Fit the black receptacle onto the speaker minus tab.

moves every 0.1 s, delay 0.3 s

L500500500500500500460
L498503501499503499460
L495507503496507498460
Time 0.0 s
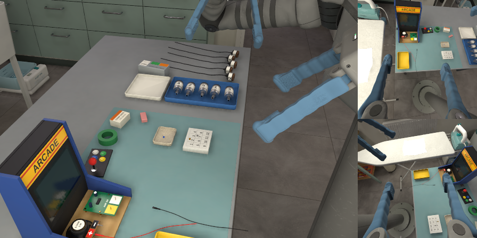C537 R524564404481562424402497522124e529587509 L536569353439574528540499591124e593564265

L489517507494512497500
L481528512492516496460
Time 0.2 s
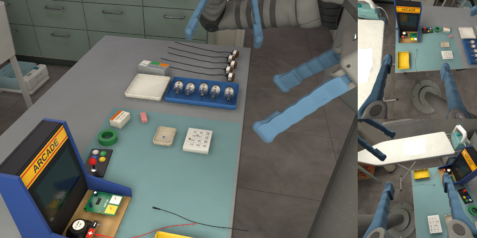C537 R524564404481562424402497522124e529587509 L536569353439574528540499591124e593564265

L475536515491519495460
L472541517490520495460
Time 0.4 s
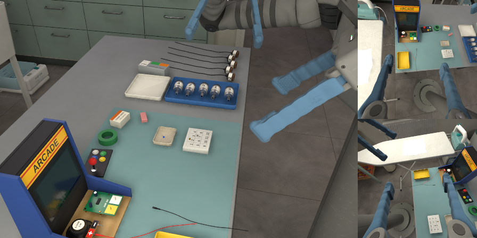C537 R524564404481562424402497522124e529587509 L535570353441576529544500590108e593564265

L472542517489520495460
L472543517489520496464
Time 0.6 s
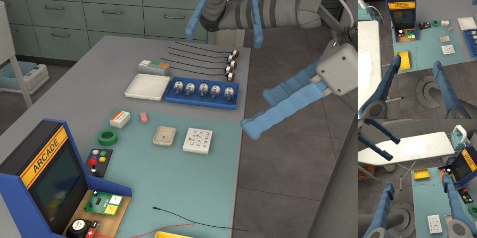C537 R524564404481562424402497522124e529587509 L532575355446578530552503585084e591566266

L472544516490520496500
L471544516490521496500
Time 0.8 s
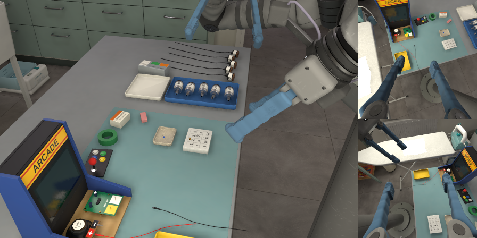C537 R524564404481562424402497522124e529587509 L528581358452582532562506579052e587568268

L472544516490520495500
L472544516490520495500
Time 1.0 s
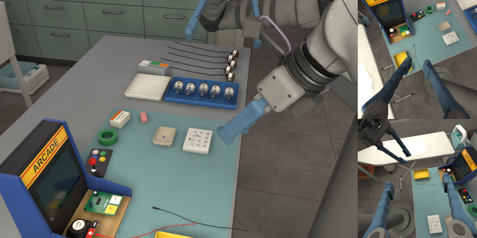C537 R524564404481562424402497522124e529587509 L523588360458585532570509571029e583569271

L473544515490520495500
L473544514490520495500
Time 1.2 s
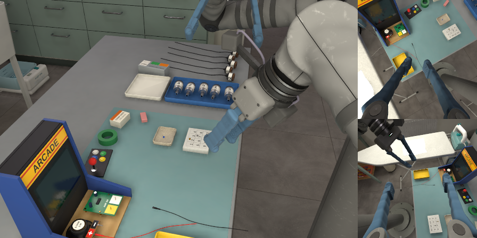C537 R524564404481562424402497522124e529587509 L519595363464588532578510562030e580571274

L473544514489520496500
L473545514489520496500
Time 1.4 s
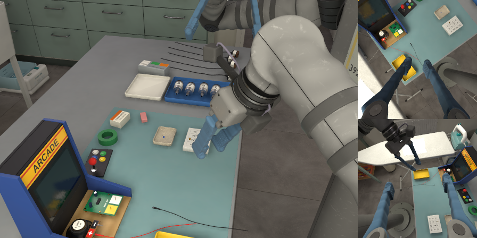C537 R524564404481562424402497522124e529587509 L513604366472591530586511549030e573572279

L474545514489520496500
L475546513490520496500
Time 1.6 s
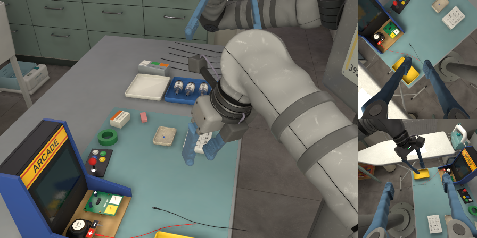C537 R524564404481562424402497522124e529587509 L510610368477593528591510541030e571573281

L475546512490520496500e474506536
L476547512490520496500e475507539
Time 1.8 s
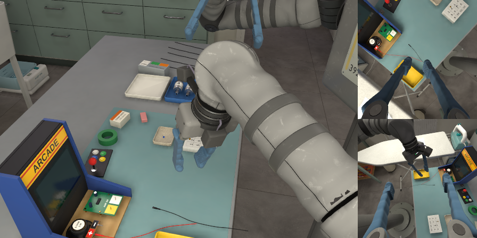C537 R524564404481562424402497522124e529587509 L506617370482595525595510530030e566573286

L477548511490520495500e476507541
L479548510489520495500e477506542
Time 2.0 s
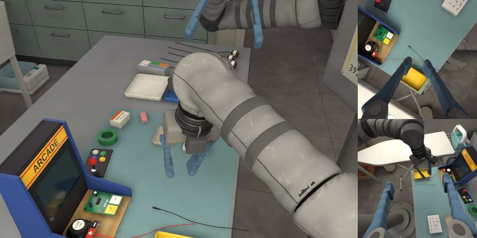C537 R524564404481562424402497522124e529587509 L502624372487597521598509519030e561573291

L482545507489521496500
L485540505489521496500
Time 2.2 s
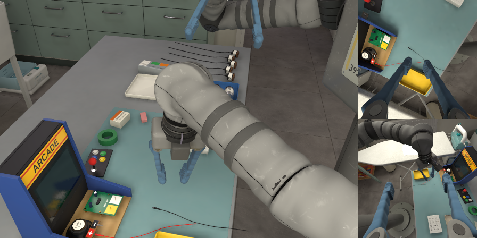C537 R524564404481562424402497522124e529587509 L498632374492598517600506507030e557574297

L489531503490519496500
L493522501491517497500
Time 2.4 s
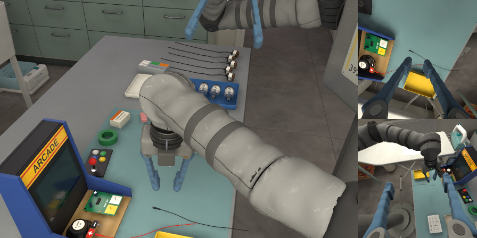C537 R524564404481562424402497522124e529587509 L494642376499599511600502492030e552575307

L497513501494513498500
L499506500
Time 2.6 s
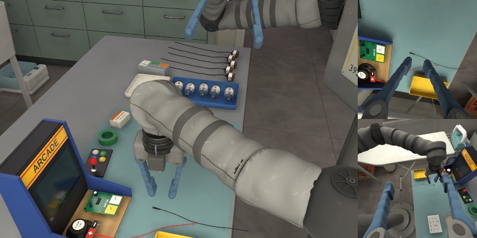C537 R524564404481562424402497522124e529587509 L492646376501600506599500483030e550576311

hold
L500501500499501500500
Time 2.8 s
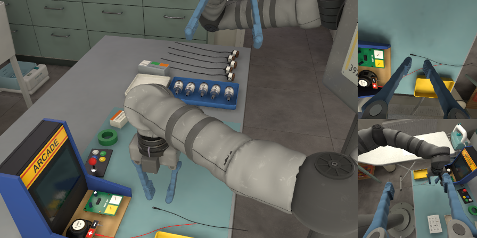C537 R524564404481562424402497522124e529587509 L491650376504600501597497474030e548575316

L500500500
hold
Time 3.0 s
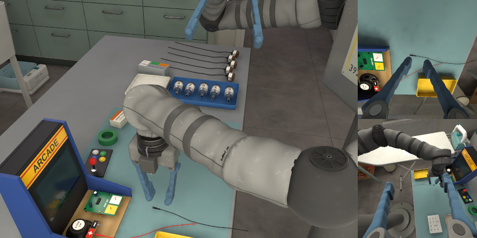C537 R524564404481562424402497522124e529587509 L491651376504600499595496470030e547575318

L500502500
L501512501
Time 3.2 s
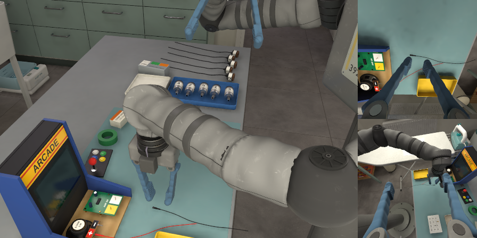C537 R524564404481562424402497522124e529587509 L491651376504600499595496470030e547575318

L501523503
L501528503
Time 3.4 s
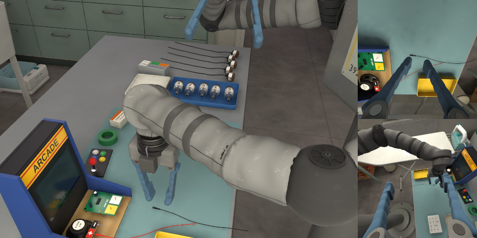C537 R524564404481562424402497522124e529587509 L491651376504600499595496470030e547575319

L501526502
L500519501
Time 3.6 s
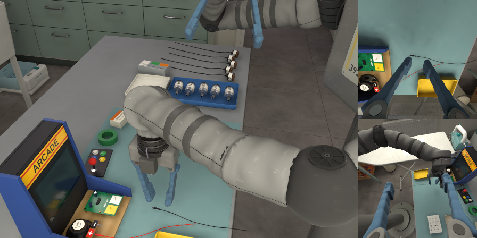C537 R524564404481562424402497522124e529587509 L491652376504600499595496470030e547575319

L500514500
L500509500
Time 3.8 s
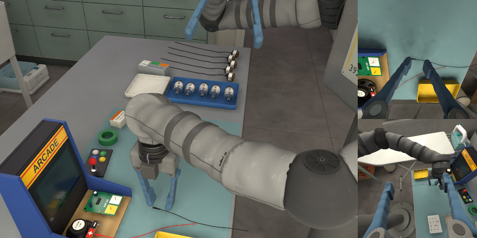C537 R524564404481562424402497522124e529587509 L491657377504600498595495470030e547578320

L500507500
hold
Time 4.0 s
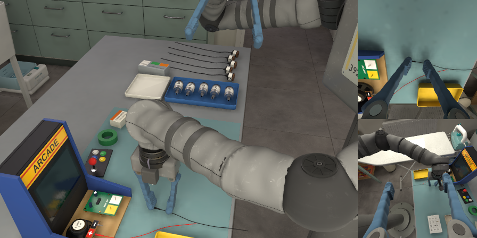C537 R524564404481562424402497522124e529587509 L491660377504600499595495470030e547580320

hold
hold
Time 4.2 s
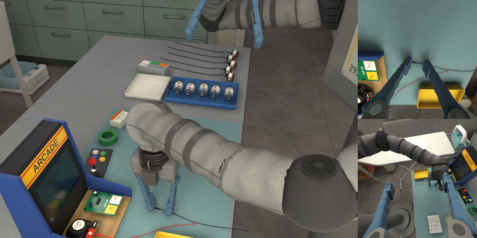C537 R524564404481562424402497522124e529587509 L491661377504600499595496470029e547581321

hold
L499504500
L498504501
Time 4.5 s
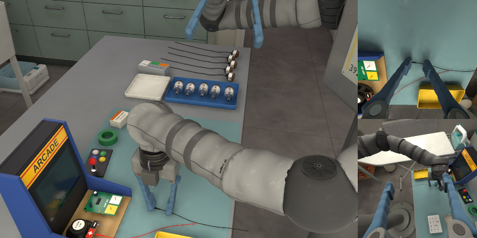C537 R524564404481562424402497522124e529587509 L491661377504600499595496470029e547581320

L497504501
L496504501
L496505501
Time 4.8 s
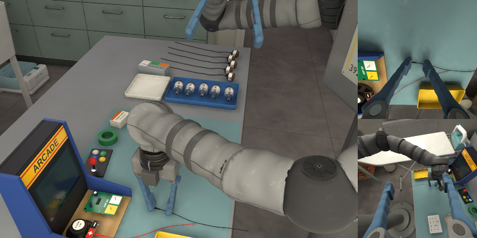C537 R524564404481562424402497522124e529587509 L491661377504600499595496470029e547581321

L497505501
hold
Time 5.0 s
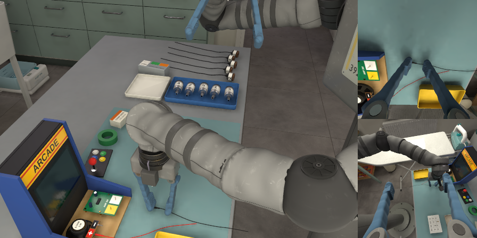C537 R524564404481562424402497522124e529587509 L490661377504600499595496470029e547581321

hold
L501503500
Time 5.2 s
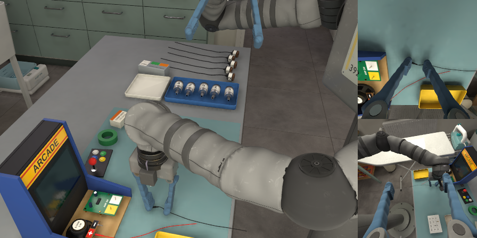C537 R524564404481562424402497522124e529587509 L490661377504600499595496470029e547581322

L501503500
hold
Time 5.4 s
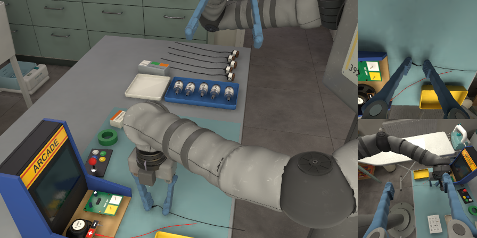C537 R524564404481562424402497522124e529587509 L489661378504600499595496470029e547581322

hold
L501501500
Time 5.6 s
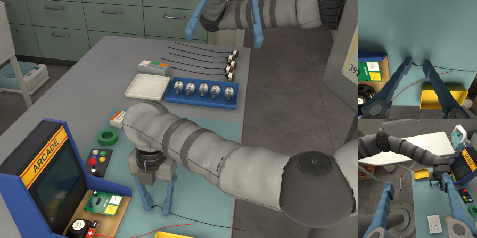C537 R524564404481562424402497522124e529587509 L489662378504600499595496470029e547581322

L501499500500500499508
L501498500
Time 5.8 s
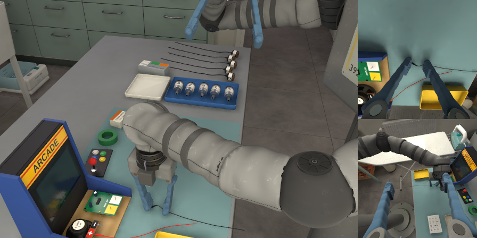C537 R524564404481562424402497522124e529587509 L489662378504600499595496470029e547581323

hold
hold
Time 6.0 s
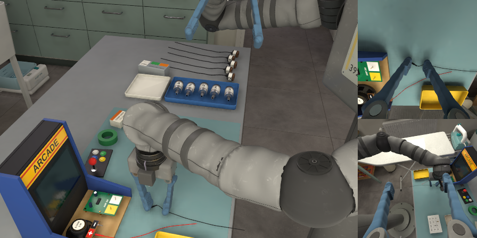C537 R524564404481562424402497522124e529587509 L489662378504600499595496470030e547581323

hold
hold
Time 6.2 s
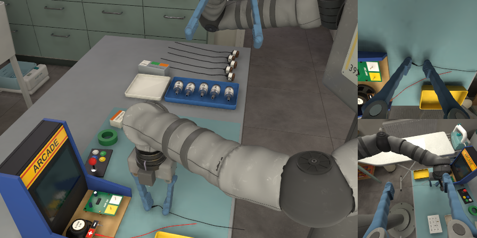C537 R524564404481562424402497522124e529587509 L489661378504600499595495470030e547581323

L500499500
L498494501501500502500
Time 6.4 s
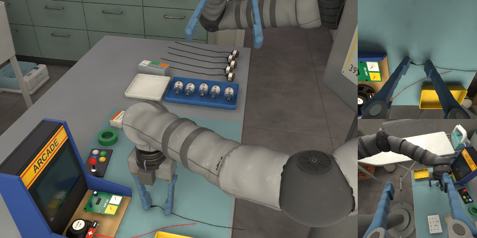C537 R524564404481562424402497522124e529587509 L489661378504600499595495470037e547581323

L496489501501500504500
L496489501501500505500
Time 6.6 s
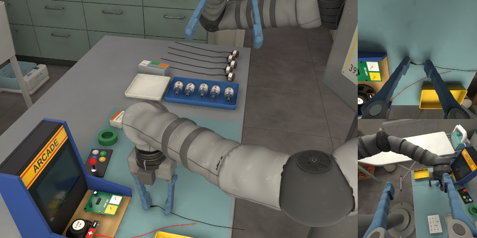C537 R524564404481562424402497522124e529587509 L489661378504600499595495470037e546581323

hold
hold
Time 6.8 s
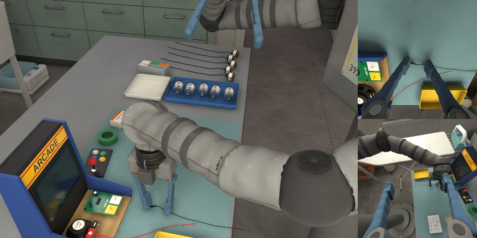C537 R524564404481562424402497522124e529587509 L489661378504600499595496470037e547580323

hold
hold
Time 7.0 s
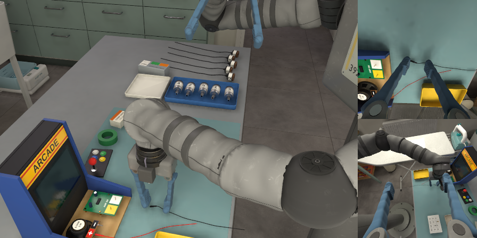C537 R524564404481562424402497522124e529587509 L488659378501600499595499470037e547579321

L499500500500478500500
L499500500500456500500e502512500
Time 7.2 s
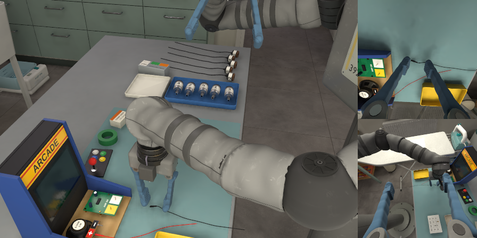C537 R524564404481562424402497522124e529587509 L488658378500600500595500470037e547579320

L500501500500438500500e503516500
L501501500500432500500e504518500
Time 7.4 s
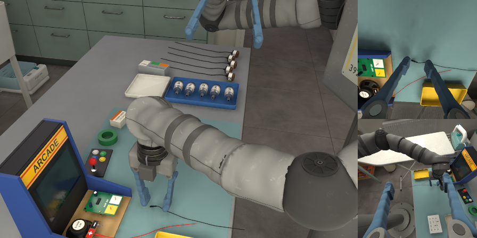C537 R524564404481562424402497522124e529587509 L488658378500600500595500470037e547579320

L500501499500430500500
L500500500500429500500
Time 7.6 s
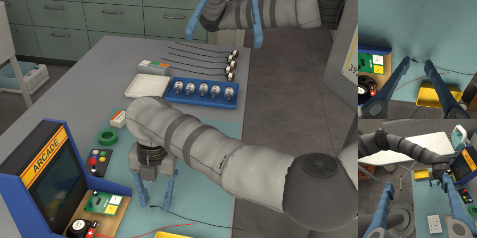C537 R524564404481562424402497522124e529587509 L488658378500600500599500487037e547580320

L500500500500429500500
L500500500500433500500
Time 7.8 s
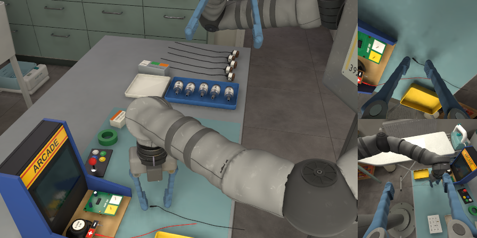C537 R524564404481562424402497522124e529587509 L488658378500600500597500524037e548583321

L500500500500451500500
L500500500500472500500
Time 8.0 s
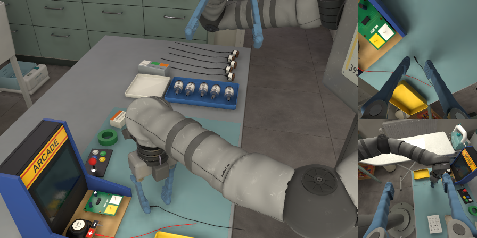C537 R524564404481562424402497522124e529587509 L488658378500600500575500567037e548587321

hold
L500500500
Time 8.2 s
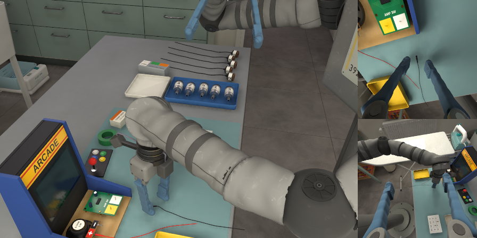C537 R524564404481562424402497522124e529587509 L488658378500600500545500589037e549588321

hold
hold
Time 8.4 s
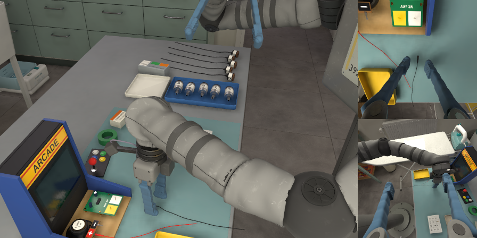C537 R524564404481562424402497522124e529587509 L488658378500600500533500594037e549589321

L497504501500499500476
L495508501500498500500
